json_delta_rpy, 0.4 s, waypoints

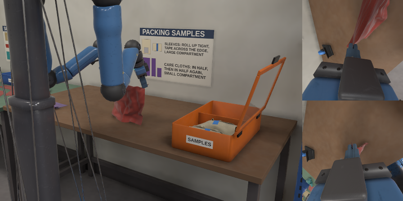R 480 -103 213, 43 -1 -90, -63 -72 -29, 3. L 482 103 209, 45 0 -89, -89 0 -45, 2. Base. Camera -800 -984 560, 81 53 -27, 55 -84 0

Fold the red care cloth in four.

{"right": {"position": {"x": 46.4, "y": -1.4, "z": -41.6}, "rotation": {"roll": -0.1, "pitch": 2.2, "yaw": 0.0}, "grip": 0.01}, "left": {"position": {"x": 47.5, "y": 0.5, "z": -41.7}, "rotation": {"roll": 0.2, "pitch": 2.1, "yaw": 0.1}, "grip": 0.00}, "base": {"forward": 0.0, "left": 0.1, "turn_left": 0.0}}
